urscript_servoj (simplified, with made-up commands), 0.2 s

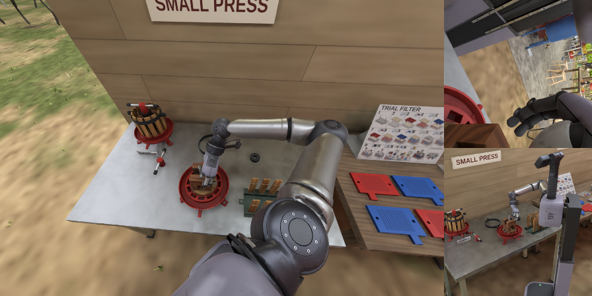R joints 99 83 71 122 -53 -70 -114, 343 -172 199, 26 24 -94, -70 71 -1, 36, tips 13 15 104, 20 63 106, 6 63 105, -8 34 51. Torso joints 847. Base. Head -40 52. Camera 108 -51 712, 47 -39 -79, -64 -77 0
servoj([1.7207, 1.4430, 1.2423, 2.1235, -0.9301, -1.2221, -1.9817])
rq_move(142)
set_thumb([0.013, 0.015, 0.104])
set_index([0.020, 0.063, 0.106])
set_middle([0.006, 0.063, 0.105])
set_ring([-0.008, 0.034, 0.051])
set_torso([0.847])
set_base([0.000, 0.000, 0.0000])
set_head([-0.6971, 0.9088])

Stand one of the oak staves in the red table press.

servoj([1.7913, 1.4546, 1.2874, 2.1374, -0.8839, -1.2975, -1.9200])
rq_move(167)
set_thumb([0.013, 0.021, 0.104])
set_index([0.020, 0.057, 0.106])
set_middle([0.006, 0.058, 0.105])
set_ring([-0.008, 0.033, 0.056])
set_base([0.000, 0.000, 0.0001])
